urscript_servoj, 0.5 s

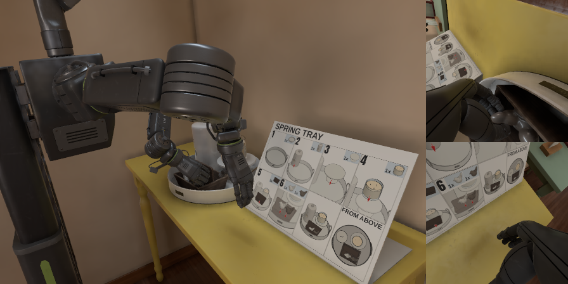R joints 109 74 -132 131 -108 71 -43, 366 -274 155, -8 52 -85, 21 -83 -52, 81, tips 13 -11 103, 18 89 104, 3 89 105, -11 90 102, -24 88 86. L joints 79 11 -129 119 13 -76 40, 393 -3 68, 63 39 -67, -25 92 30, 19, tips 13 -24 104, 18 -55 105, 4 -55 105, -11 -56 102, -23 -57 92. Torso joints 772. Base. Camera 9 -846 517, 45 83 -32, 86 -50 -10
servoj([1.8998, 1.2849, -2.3053, 2.2853, -1.8876, 1.2376, -0.7537]) # right
rq_move(0) # right
set_thumb([0.013, -0.011, 0.103]) # right
set_index([0.018, 0.089, 0.104]) # right
set_middle([0.003, 0.089, 0.105]) # right
set_ring([-0.011, 0.090, 0.102]) # right
set_little([-0.024, 0.088, 0.086]) # right
servoj([1.3829, 0.1960, -2.2451, 2.0708, 0.2186, -1.3241, 0.7002]) # left
rq_move(196) # left
set_thumb([0.013, -0.024, 0.104]) # left
set_index([0.018, -0.055, 0.105]) # left
set_middle([0.004, -0.055, 0.105]) # left
set_ring([-0.011, -0.056, 0.102]) # left
set_little([-0.023, -0.057, 0.092]) # left
set_torso([0.772])
set_base([0.000, 0.000, 0.0000])

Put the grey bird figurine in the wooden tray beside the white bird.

servoj([1.8988, 1.2852, -2.3061, 2.2847, -1.8890, 1.2361, -0.7540]) # right
set_index([0.018, 0.088, 0.104]) # right
set_ring([-0.010, 0.090, 0.102]) # right
set_little([-0.023, 0.088, 0.086]) # right
servoj([1.4956, 0.2012, -2.0937, 2.2046, 0.4016, -1.4179, 0.6248]) # left
rq_move(157) # left
set_thumb([0.013, -0.015, 0.104]) # left
set_index([0.017, -0.064, 0.105]) # left
set_middle([0.004, -0.063, 0.105]) # left
set_ring([-0.011, -0.064, 0.102]) # left
set_little([-0.023, -0.066, 0.092]) # left
set_base([0.000, 0.000, 0.0003])
